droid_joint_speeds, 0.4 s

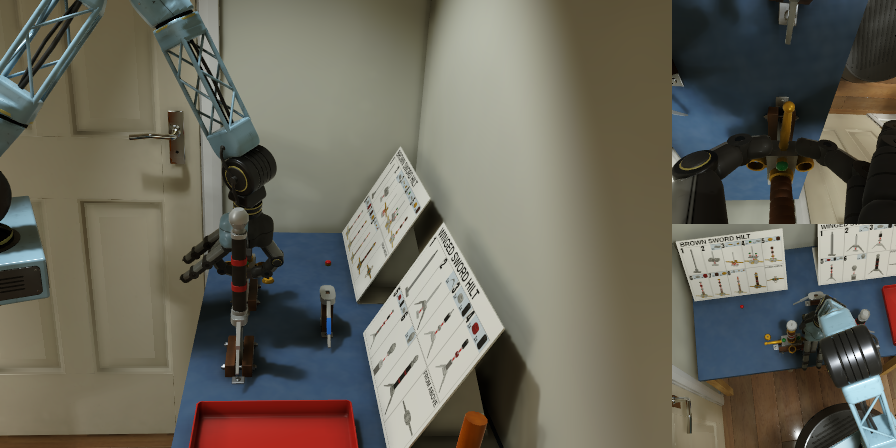R joints -9 32 -24 126 52 37 144, 578 -22 95, 5 28 -96, -93 36 5, 26, tips 0 -26 158, 30 124 158, 0 23 160, -30 124 157. Torso joints 448. Camera 113 -1361 791, 42 82 -37, 90 -44 4

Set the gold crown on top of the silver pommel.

[0.03, 0.06, 0.04, -0.01, 0.06, -0.04, -0.06, 0.83, 0.000, 0.000, 0.000, 0.000, 0.000, 0.000, 0.000, 0.000, 0.000, 0.000, 0.000, 0.000, 0.000]
